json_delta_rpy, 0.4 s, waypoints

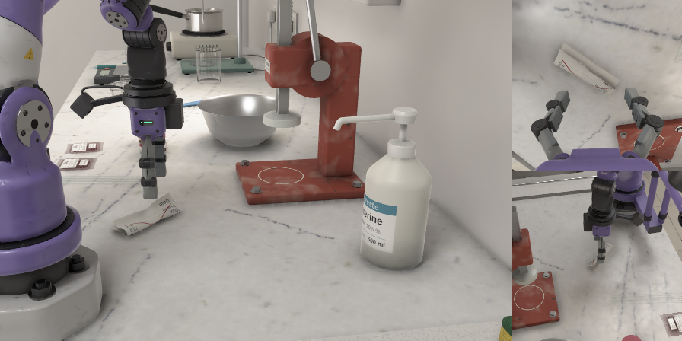R 132 207 50, 1 -1 -100, 14 99 -1, 74. Camera 152 -546 355, 15 92 -36, 99 -16 0

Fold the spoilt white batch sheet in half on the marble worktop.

{"arm": {"position": {"x": 5.9, "y": 16.7, "z": -2.0}, "rotation": {"roll": -1.0, "pitch": 0.7, "yaw": 43.6}, "grip": 0.08}}
